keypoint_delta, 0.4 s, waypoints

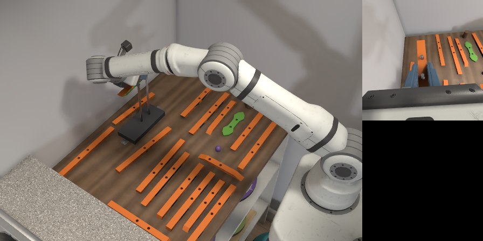R -132 934 1087, 45 63 64, 82 0 -57, 19. Base. Camera 1168, 0 73 68, 100 0 0

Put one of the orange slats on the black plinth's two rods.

R502637504504509488488509499 B500500500
